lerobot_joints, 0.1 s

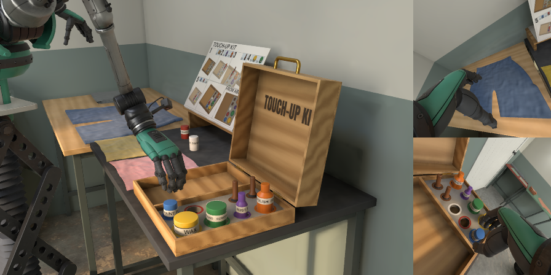R joints 5 117 -69 124 31 -52 154, 153 -584 100, 1 -3 -100, -3 -100 3, 45, tips 15 17 125, 21 77 126, 4 77 125, -12 77 122, -28 80 109. L joints 67 71 -48 116 -112 82 -141, 479 287 384, 0 0 -100, -100 1 0, 96, tips 15 12 123, 21 -106 124, 4 -106 125, -13 -107 122, -28 -104 102. Torso joints 385. Base. Camera -451 -1261 509, 70 64 -31, 66 -75 -3
{"right_j1.pos": 5.0, "right_j2.pos": 116.8, "right_j3.pos": -69.5, "right_j4.pos": 124.3, "right_j5.pos": 31.0, "right_j6.pos": -51.9, "right_j7.pos": 154.1, "right_grip.pos": 47, "right_thumb_x.pos": 14.6, "right_thumb_y.pos": 17.0, "right_thumb_z.pos": 124.6, "right_index_x.pos": 21.4, "right_index_y.pos": 77.0, "right_index_z.pos": 125.9, "right_middle_x.pos": 4.2, "right_middle_y.pos": 76.8, "right_middle_z.pos": 125.2, "right_ring_x.pos": -12.4, "right_ring_y.pos": 77.0, "right_ring_z.pos": 121.7, "right_little_x.pos": -28.0, "right_little_y.pos": 79.5, "right_little_z.pos": 109.3, "left_j1.pos": 67.4, "left_j2.pos": 70.8, "left_j3.pos": -48.1, "left_j4.pos": 116.1, "left_j5.pos": -112.4, "left_j6.pos": 82.4, "left_j7.pos": -140.6, "left_grip.pos": 100, "left_thumb_x.pos": 15.1, "left_thumb_y.pos": 12.0, "left_thumb_z.pos": 123.1, "left_index_x.pos": 21.1, "left_index_y.pos": -105.6, "left_index_z.pos": 124.2, "left_middle_x.pos": 4.0, "left_middle_y.pos": -106.2, "left_middle_z.pos": 125.3, "left_ring_x.pos": -12.6, "left_ring_y.pos": -106.9, "left_ring_z.pos": 121.5, "left_little_x.pos": -28.1, "left_little_y.pos": -104.4, "left_little_z.pos": 102.2, "t1.pos": 384.9, "forward.pos": 0.0, "left.pos": 0.0, "turn_left.pos": 0.0}

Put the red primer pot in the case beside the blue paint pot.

{"right_j1.pos": 6.3, "right_j2.pos": 115.4, "right_j3.pos": -65.6, "right_j4.pos": 127.5, "right_j5.pos": 31.8, "right_j6.pos": -56.6, "right_j7.pos": 153.0, "right_grip.pos": 47, "right_thumb_x.pos": 14.8, "right_thumb_y.pos": 17.2, "right_thumb_z.pos": 124.6, "right_index_x.pos": 21.4, "right_index_y.pos": 76.8, "right_index_z.pos": 125.9, "right_middle_x.pos": 4.2, "right_middle_y.pos": 76.2, "right_middle_z.pos": 125.1, "right_ring_x.pos": -12.4, "right_ring_y.pos": 77.1, "right_ring_z.pos": 121.6, "right_little_x.pos": -28.0, "right_little_y.pos": 79.7, "right_little_z.pos": 109.3, "left_j1.pos": 67.4, "left_j2.pos": 70.8, "left_j3.pos": -48.1, "left_j4.pos": 116.1, "left_j5.pos": -112.4, "left_j6.pos": 82.4, "left_j7.pos": -140.6, "left_grip.pos": 100, "left_thumb_x.pos": 15.0, "left_thumb_y.pos": 12.0, "left_thumb_z.pos": 123.1, "left_index_x.pos": 21.1, "left_index_y.pos": -105.6, "left_index_z.pos": 124.2, "left_middle_x.pos": 4.0, "left_middle_y.pos": -106.2, "left_middle_z.pos": 125.3, "left_ring_x.pos": -12.6, "left_ring_y.pos": -106.9, "left_ring_z.pos": 121.5, "left_little_x.pos": -28.1, "left_little_y.pos": -104.4, "left_little_z.pos": 102.2, "t1.pos": 384.8, "forward.pos": 0.0, "left.pos": 0.1, "turn_left.pos": 0.0}
